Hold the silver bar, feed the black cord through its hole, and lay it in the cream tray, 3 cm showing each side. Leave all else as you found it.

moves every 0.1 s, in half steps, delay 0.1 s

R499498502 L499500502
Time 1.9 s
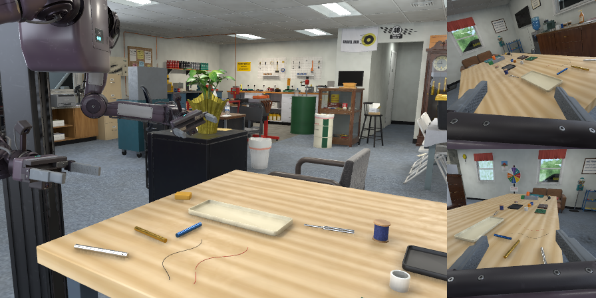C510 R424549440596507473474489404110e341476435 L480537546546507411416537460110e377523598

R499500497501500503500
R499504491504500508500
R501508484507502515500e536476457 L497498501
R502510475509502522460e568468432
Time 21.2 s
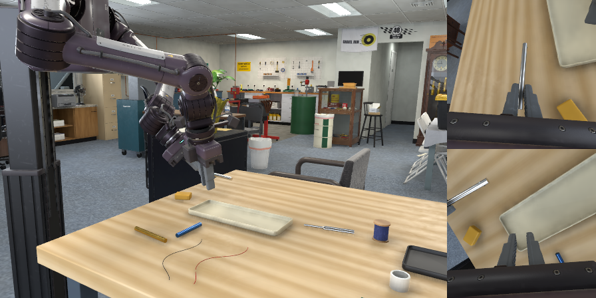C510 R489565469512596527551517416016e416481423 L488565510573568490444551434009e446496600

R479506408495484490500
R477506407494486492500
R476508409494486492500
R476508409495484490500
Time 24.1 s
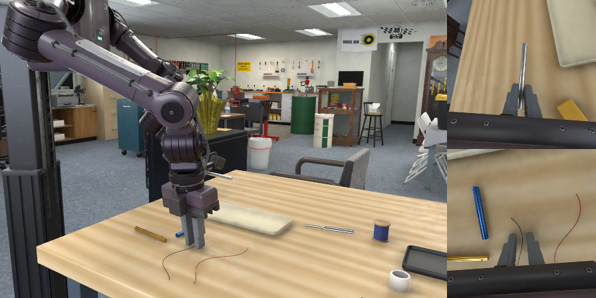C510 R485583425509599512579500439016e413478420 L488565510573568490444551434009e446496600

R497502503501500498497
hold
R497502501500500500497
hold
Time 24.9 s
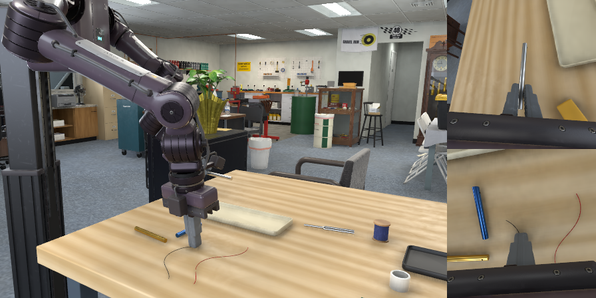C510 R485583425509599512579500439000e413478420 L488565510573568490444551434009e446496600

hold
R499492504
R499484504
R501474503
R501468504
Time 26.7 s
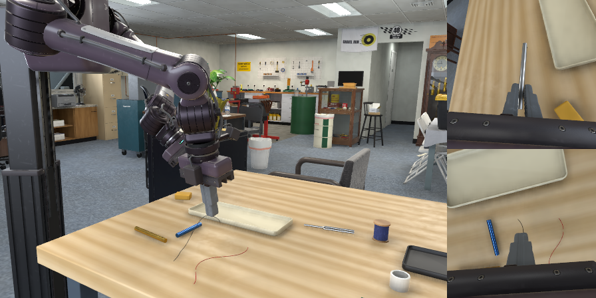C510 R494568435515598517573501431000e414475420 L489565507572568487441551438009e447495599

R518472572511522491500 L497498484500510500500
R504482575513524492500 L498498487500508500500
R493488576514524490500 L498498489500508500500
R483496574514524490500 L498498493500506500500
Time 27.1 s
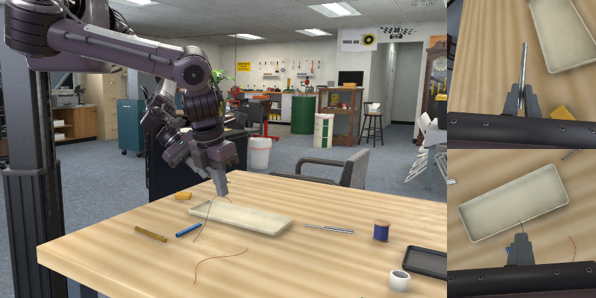C510 R499562451523595522560504420000e413476419 L489566503571568482436551442009e447494597

R475502572513524492500 L498498495500504500500
R471506571513522492500 L498498495498504499500
R472506564511520493500 L499498496498504499500
R474506550508516494500 L499498496500504500500
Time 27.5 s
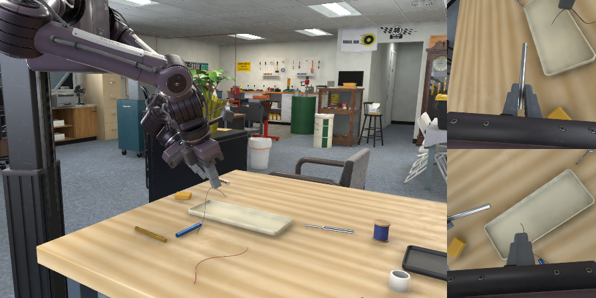C510 R494563466533590527545509411000e406476418 L488566501570568479434551445009e448494597

R481504538506512494500 L498498495
R486504529506508496500 L498498495500502500500
R488502521505506498500 L498498495500504500500
R491500514
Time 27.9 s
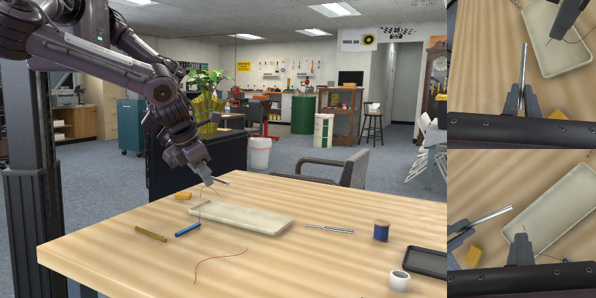C510 R490564475539588528536513408000e403477417 L489565500570568477433551446009e448494596

hold
hold
hold
hold
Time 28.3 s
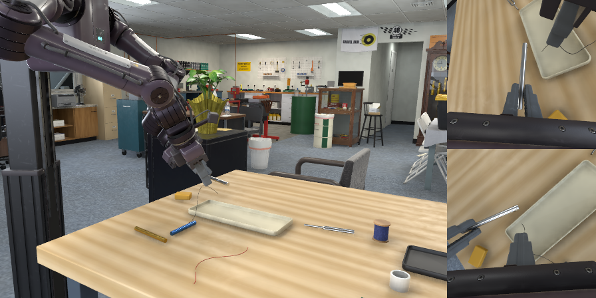C510 R489564477540587528535514407000e403477417 L489565499569568477432551447009e448493596

hold
R502494505501500498500 L499500504492496504500
R506490508503502497500 L499500504484490509500
R508486513505502498500 L496500505480488514500
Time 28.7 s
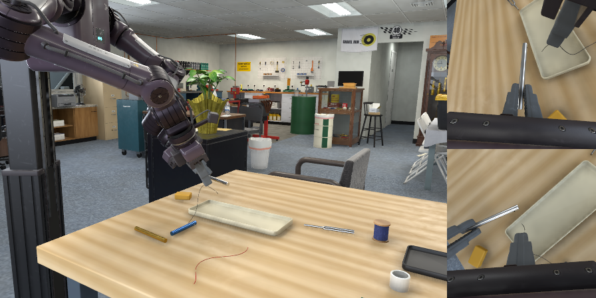C510 R490564477541587528535514407000e403477417 L489566500569568476432549445009e448494597

R508484513507502498500 L496498505478488516500e480526523
R508484513508502496500 L496498505478486516500
R508484513508504496500 L499498504478486516500
R509484511507504498500 L497498501478488516500
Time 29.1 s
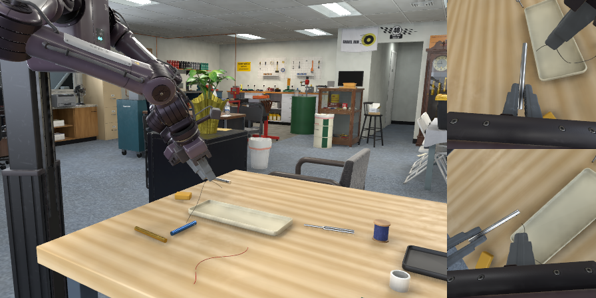C510 R492561479543584532534518408000e403477417 L488566500563572471434531432009e444499602

R508486513507502498500 L497500503478488516500
R508486513506502496500 L497500503478486516500
R508484513506502496500 L496498505480486516500
R507486511505502498500 L497498503481490512500
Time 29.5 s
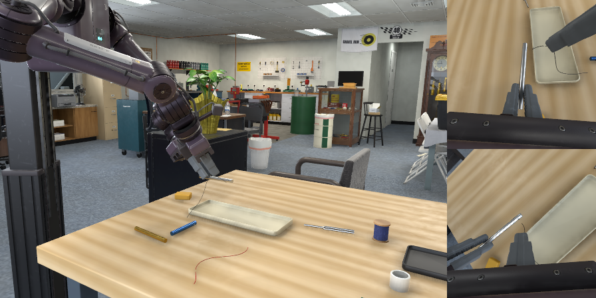C510 R494558482545582535532522408000e403478417 L488566500557574465438511422009e440502606

R504490508505502498500 L497498503483492511500
R501494504 L499498504491494508500
L499498502
hold
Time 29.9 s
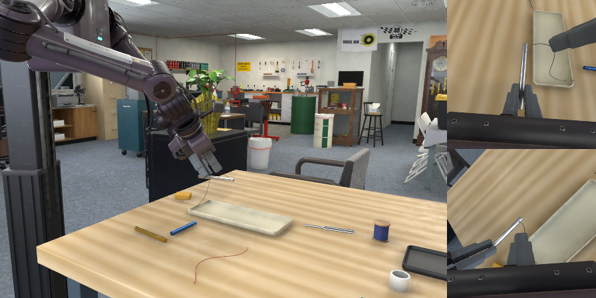C510 R496556483547580538531525408000e403478417 L488566501553575460444496417009e436505608

hold
R499500504
R498502506
R497502508
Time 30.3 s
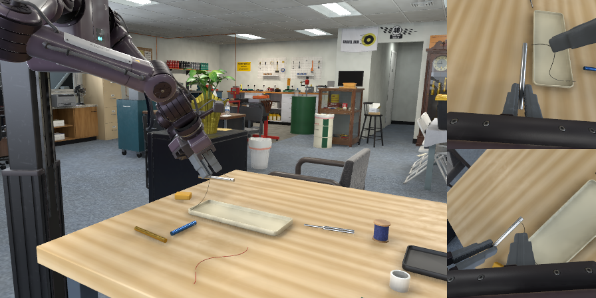C510 R496557483547580538531525408000e403478417 L488566501553575460444497417009e436505608

R500502506
R500502506
R500502506
hold
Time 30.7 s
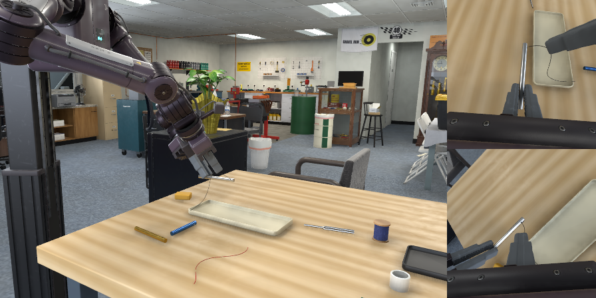C510 R496557484547580538531525408000e403479418 L488566501553575460444497417009e437505608

R501500504
R502502507
R502502507
R501502504
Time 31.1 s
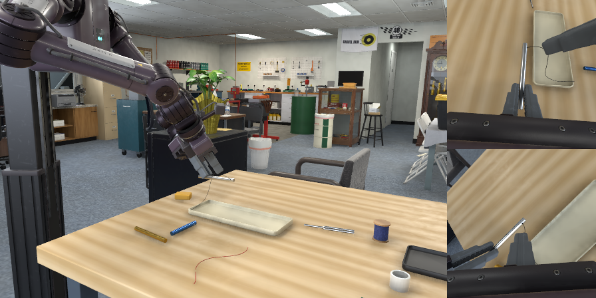C510 R497558485547580538531525408000e404480419 L488566501554575460444497417009e437505608

R500500506
hold
hold
hold
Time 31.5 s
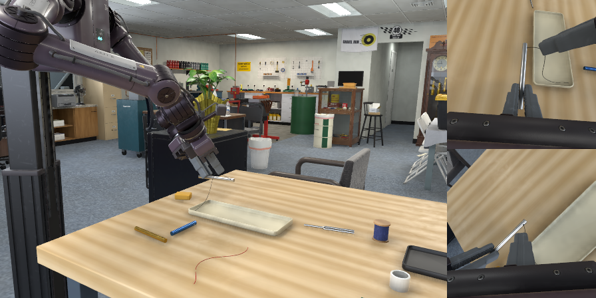C510 R497559486547580538531525408000e404481419 L488566501553575460444497417009e437505608

hold
R497500501
hold
hold
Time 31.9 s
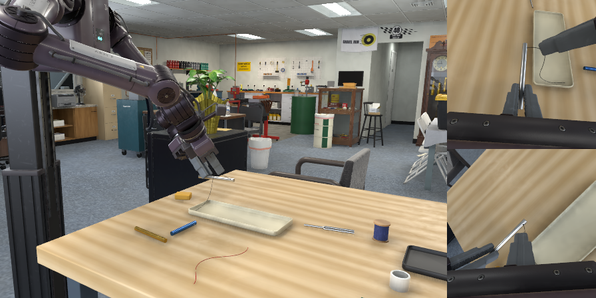C510 R497559486547580538531525408000e404481419 L488566501553575460444497417009e437505608

R502502507
R505506510
R509506511
R509506511
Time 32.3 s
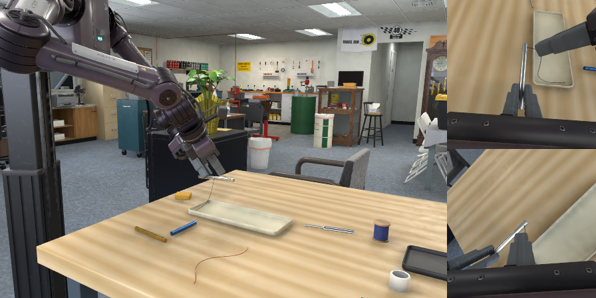C510 R498560487547580538531525408000e405483420 L488566501554575460444497417009e437505608

R509506511
R510508508
R512508508
R510504508
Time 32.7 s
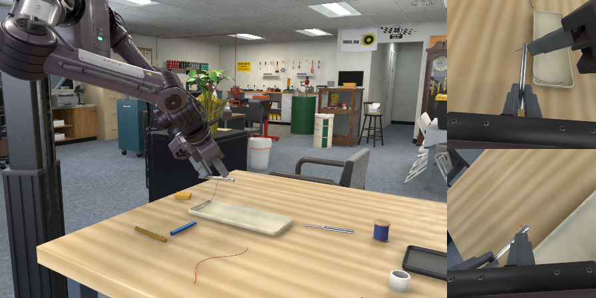C510 R501562489547580538531525408000e407485422 L488566501554575461444497417009e437505608

R506500506
hold
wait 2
R497498501500500500514
hold
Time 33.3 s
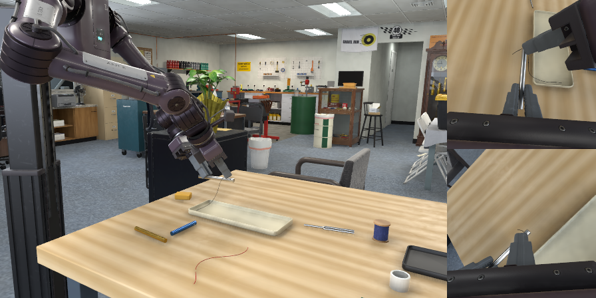C510 R502563490547580538531525408000e408487424 L488566501554575460444497417009e437505608

hold
hold
hold
hold
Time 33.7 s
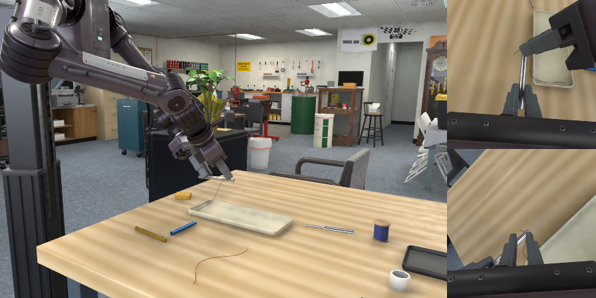C510 R502563490547580538531525408014e408487424 L488566501553575460444497417009e437505608

hold
hold
R497500503499496504500 L499500504501504496500
R497500503497492508500 L500502506501508492500
R499498504496490511500 L504502508502510488500
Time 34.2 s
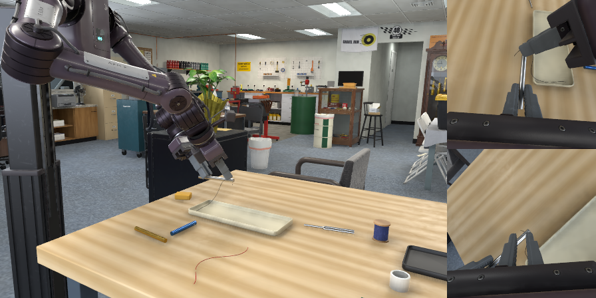C510 R502563490545581538533525409014e409487424 L488566501554574460442498419009e437505608

R499498504496488511500 L506502508504512489500
R499498504496488511500 L504504508504512489500
R497496503495488513500 L504502508503512486500
R497496503495490513500 L503502510503510486500
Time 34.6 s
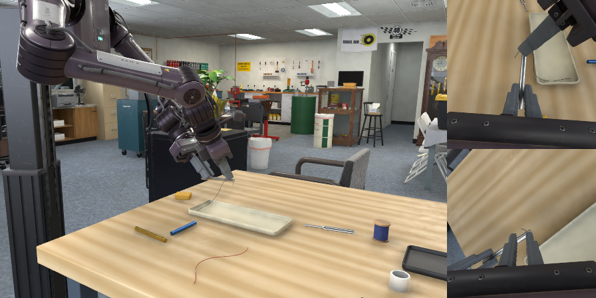C510 R502563491534586539539526411014e414488426 L490567502557570457435506424009e439502610

R497496501496490511500 L505502510504510489500
R497496503496488511500 L504502508504512489500
R496494501496488511500 L506502508504512489500
R497494501496488511500 L506502508504512489500
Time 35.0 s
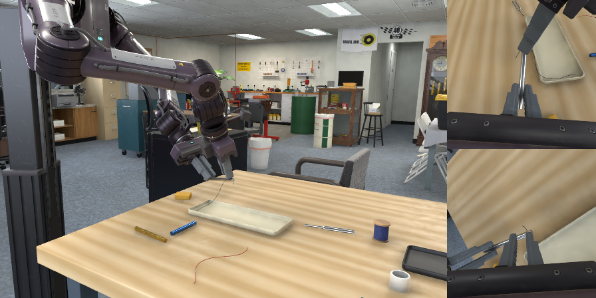C510 R502562491522589539544527414014e421488429 L491568504559566454430514430009e442499612

R502494501496488511500 L504500506502510488500
R516492503497492508500 L502500505501506492500
R526494505497498503500 L499500504501504496500
R527502507497500501500
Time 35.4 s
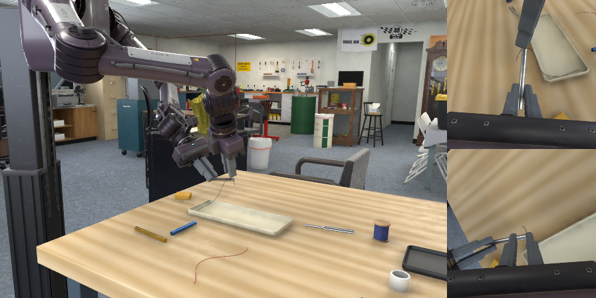C510 R505561491514591538548528417014e428487433 L492569505561563451427521435009e443497613

R522510510
R513520511500500500500
R502526511
R499522510
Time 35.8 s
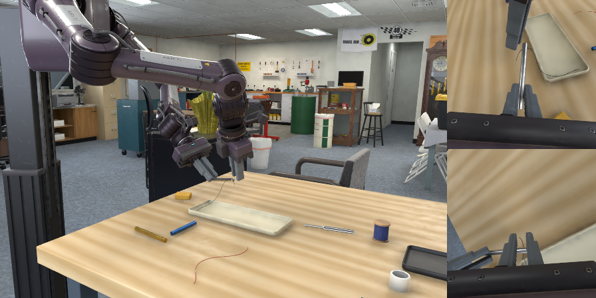C510 R509565492513592538547528417014e433488438 L492569505561563451426521436009e443497613

R497516508
hold
hold
R497498501500500500486
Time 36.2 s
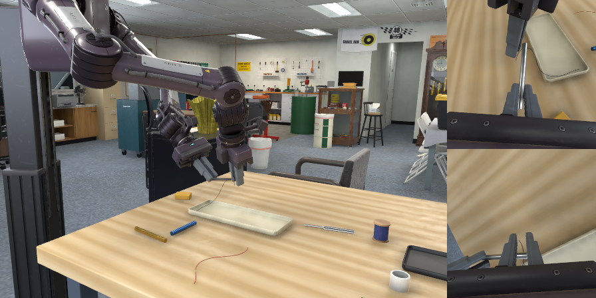C510 R509568493513592538548528417014e433489439 L492569505561563451426521436009e443497613

hold
hold
hold
R499498504 L497498501
R504496508 L492494497
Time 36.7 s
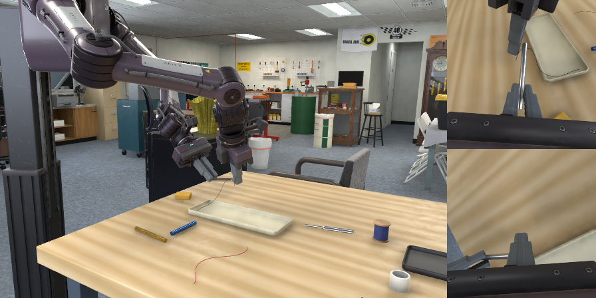C510 R509568493513592538547528417000e433489439 L492569505561563451426521436009e443497613

R511496512 L486490493
R514496513 L480490489
R516496514 L479490488
R518496515 L478488490
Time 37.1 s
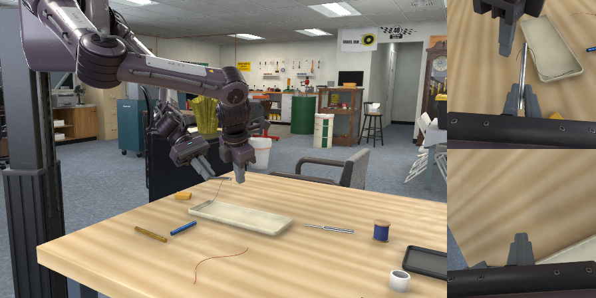C510 R512568495513592538547528417000e435489442 L490567503561563451426521436009e443497612

R516496514 L478488490
R514496513 L482490492
R509498510 L484492492
R504498508 L489494496
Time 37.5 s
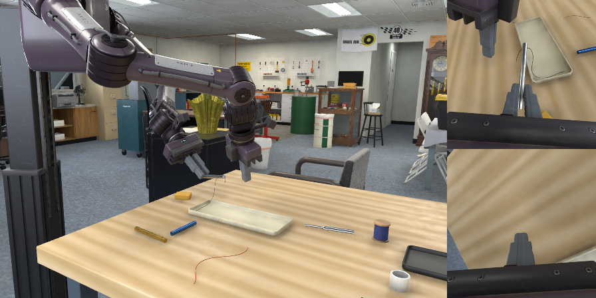C510 R516567498513592538547528417000e439489446 L486565500561563451426521436009e443498611

hold
hold
hold
R492496497494498500540 L499496502505502498500
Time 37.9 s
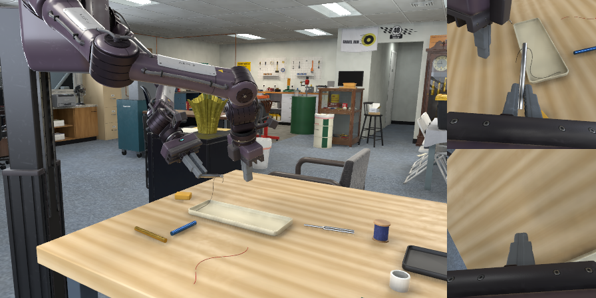C510 R517567499513592538547528417000e440489446 L485565499561563451426521436009e443498611

R485496495489498501540 L501494504510502495500
R482496492485498501540 L501490504516504495500
R476496490483496500540 L500490506521504495500
R474494489479494499530e501500503 L500490506522504493500
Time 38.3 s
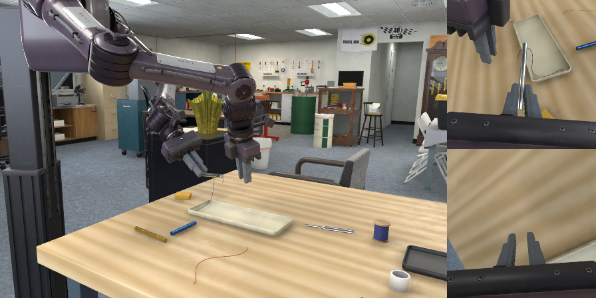C510 R514567497512595530549521415025e440488446 L485563500561565456426529440009e445497609

R471496486476494502500 L500490506522506493500
R471494486476496502500 L500488506522506493500
R471494486478496501500 L502488507520504492500
R471496486485496501500 L500490506516504495500
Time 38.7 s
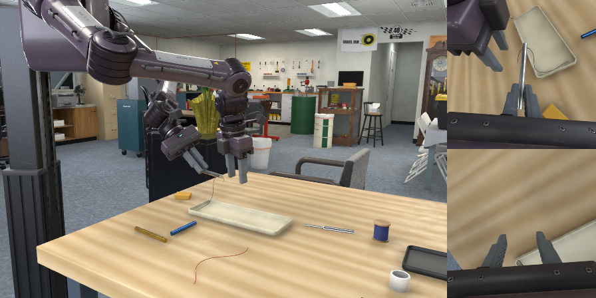C510 R508566494510599514552506415048e439487445 L486561501564568465426543449009e446495607

R472496484489496501500 L499494504511502498500
R475496487e498488487 L497496503507500498500
R480496491497500501500e501484485 L499498502503500499500
R485498495
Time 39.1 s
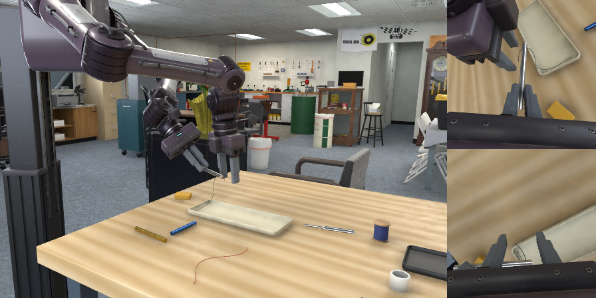C510 R503566490510599507554501416048e438486442 L486560501565570469426548453009e447495605

R488498498
R489498496 L497498503
R491498497
hold
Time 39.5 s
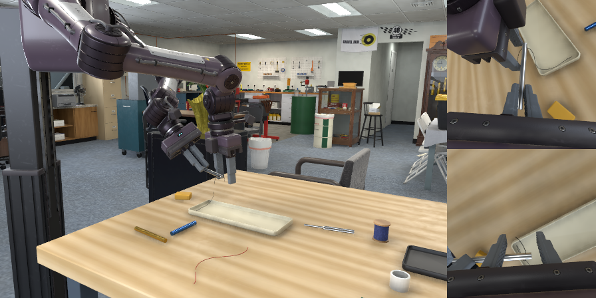C510 R501566489509599507554501416048e437485440 L486560501565570469426548453009e447495605

R496498501
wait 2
R497498501500500500460
R497498501500500500460
R497498501500500500460
hold
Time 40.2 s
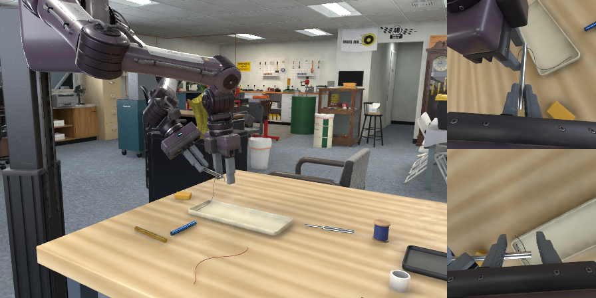C510 R500566488509599507554501416048e436485439 L486560501565570469426548453009e447495605

R499498502500500500460
R499498504500500500471
hold
hold
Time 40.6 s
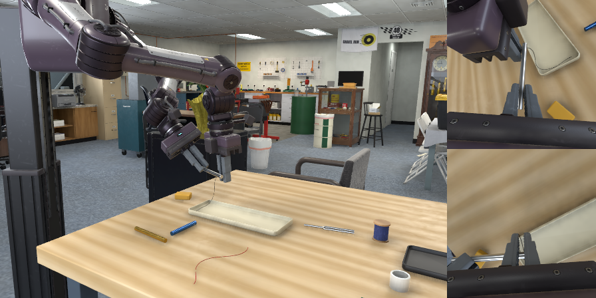C510 R501566488509599507554501416005e437485439 L486560501565570469426548453009e447495605

hold
hold
R499496502 L497498501
R506492506 L491494497
R513488511e519490513 L482488492
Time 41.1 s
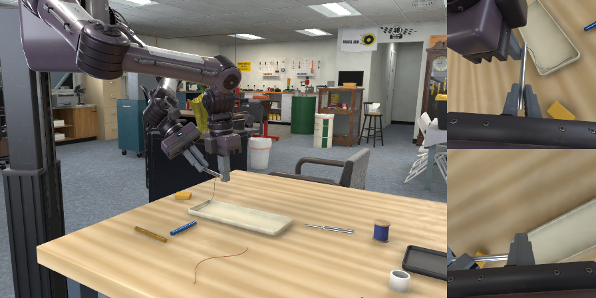C510 R501566489509599507554501416000e437485439 L486560501565570469426548453009e447495605

R518486515e525482515 L476484490
R519486517e526484517 L475484487
R518486515e524488517 L477486488
R514488513e520490515 L482488492
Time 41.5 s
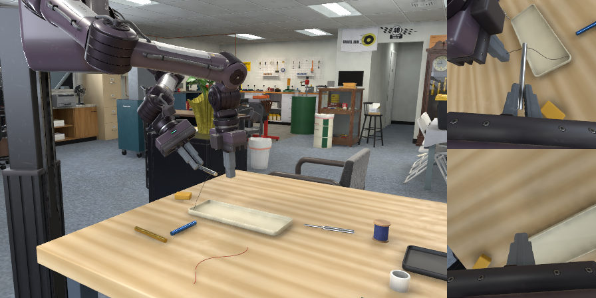C510 R505563491509599507554501416000e441482442 L482558499565570469426548453009e446495603

R508492509 L489492496
hold
hold
hold
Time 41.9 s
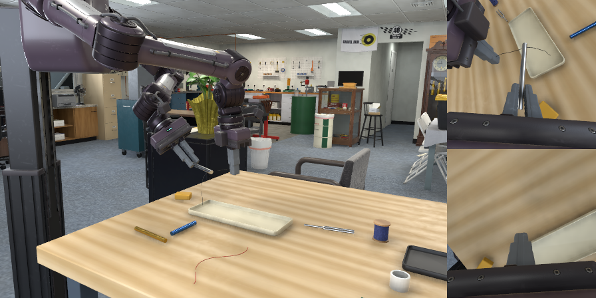C510 R507562493509599507554501416000e443481444 L479556497565570469426548453009e446496602

hold
hold
R497498501500500500524
hold
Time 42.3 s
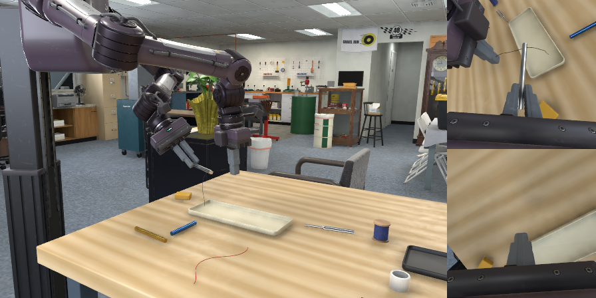C510 R507562493509599507554501416000e443481444 L479556497565570469426548453009e446496602

hold
hold
hold
hold
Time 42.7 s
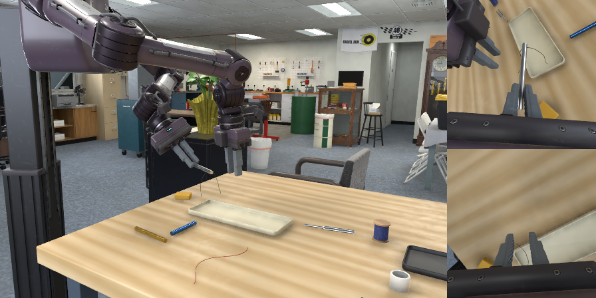C510 R507562493509599507554501416024e443481444 L479556497565570469426548453009e446496602

R501492504
R508478507e514482507
R515462505501500498500e520466503
R522448491502502494500e515452488
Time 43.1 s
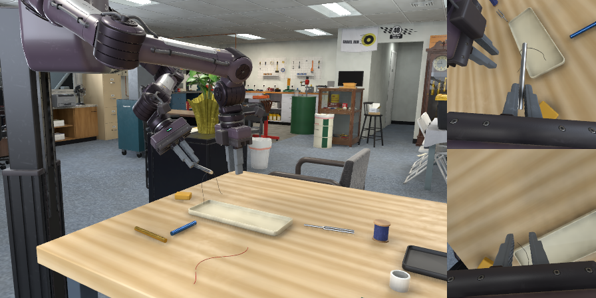C510 R508560493509599507554502416024e444479444 L479556497565570469426548453009e446496602

R527440469503504491500e505446474 L501498498497500501500
R528438444506506487500e485454459 L508498490495500502500
R523444427507508486500e463468447 L517500482492500506500
R518452417508508484500 L526498473488498511500
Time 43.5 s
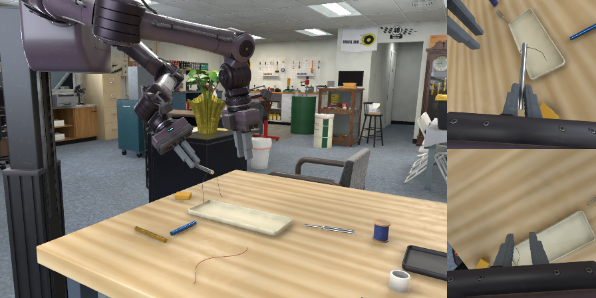C510 R514548487516598510551500414024e444468437 L481556496564570468425547453009e446496601

R511462413508510482500 L533498467487498514500e481522483
R501472410508512482500 L540498463484498516500
R493480409508512482500 L543500460481498517500
R491484408508512482500 L544498458480498516500
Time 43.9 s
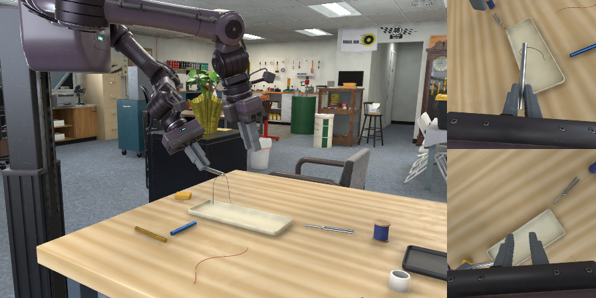C510 R517540467529595514544500410024e431464424 L488557489557573462422534447009e443500597

R488486407508512484500 L544496458480498516500
R481488409506512483500 L544496458481498517500
R472490410505514485500 L543498462482498515500
R460494412505516487500 L537496466485498514500
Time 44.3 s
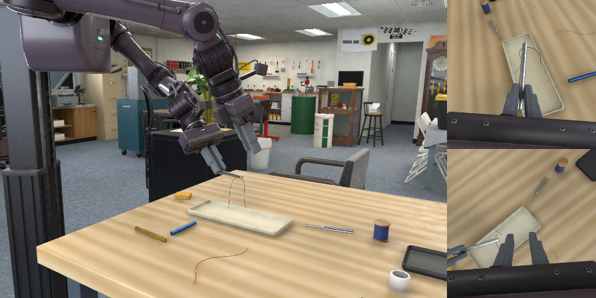C510 R515537446543589516536500407024e414460415 L499557479548573452420515442009e442500588

R455494417503516486500 L529496472487498513500
R456496426502516488500 L520496479489498509500
R462496438503514492500 L514496490492498504500
R473498455502510494500 L507496498
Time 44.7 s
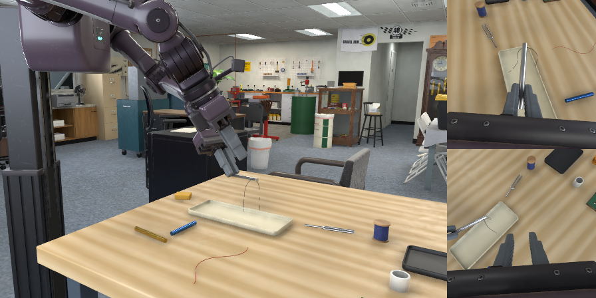C510 R508536428552584513525499403024e398452411 L506557472542573446420502440009e442497580

R482498473501506496500
R491498489501502498500
hold
R497498503
